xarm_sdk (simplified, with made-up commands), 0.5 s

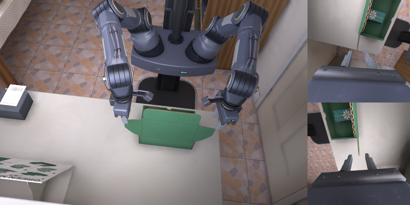R 609 -167 1001, -3 5 -100, 100 1 -2, 40. L 596 168 1012, -2 -5 -100, -98 -18 3, 40. Base. Camera 1084 -56 1790, -57 -2 -82, -11 99 5
right.set_servo_cartesian([608.8, -166.7, 1000.9, -178.6, -2.9, 90.4])
right.set_gripper_position(309)
left.set_servo_cartesian([595.6, 167.5, 1011.9, 178.4, -2.6, -79.8])
left.set_gripper_position(308)
base.move(0.0, 0.0, 0.0)

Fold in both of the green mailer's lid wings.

right.set_servo_cartesian([608.7, -166.7, 1001.2, -178.6, -2.9, 90.4])
left.set_servo_cartesian([599.7, 164.9, 1001.3, 178.3, -2.7, -82.7])
base.move(0.2, -0.2, 0.0)
